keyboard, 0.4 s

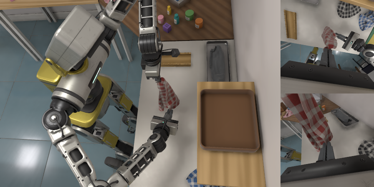R -51 1074 453, 26 51 82, 96 0 -29, 2. L -83 869 522, 3 100 -3, -12 -3 -99, 2. Base. Camera 1222, -15 88 46, 98 17 0

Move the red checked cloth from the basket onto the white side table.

R> a6 r12 s38 k8 q2 j2 x1 L> d4 f4 i1 e14
